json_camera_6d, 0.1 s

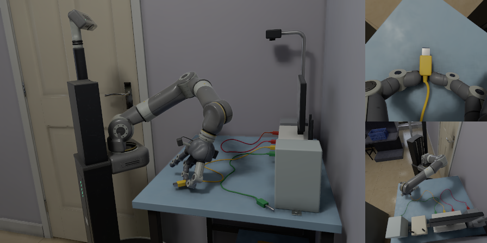R 14 224 1115, -40 91 15, -26 -26 93, 14, tips 0 -21 157, 30 124 158, 0 16 160, -30 127 155. Camera 505, -6 -97 -24
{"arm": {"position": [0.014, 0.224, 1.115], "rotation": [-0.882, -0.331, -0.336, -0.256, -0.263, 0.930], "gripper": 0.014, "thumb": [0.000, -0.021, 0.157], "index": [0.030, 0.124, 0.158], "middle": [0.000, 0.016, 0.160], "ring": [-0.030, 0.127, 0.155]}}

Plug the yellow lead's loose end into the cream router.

{"arm": {"position": [0.023, 0.198, 1.112], "rotation": [-0.848, -0.309, -0.431, -0.365, -0.248, 0.897], "gripper": 0.000, "thumb": [0.000, -0.007, 0.150], "index": [0.030, 0.124, 0.158], "middle": [0.000, -0.007, 0.146], "ring": [-0.030, 0.126, 0.155]}}
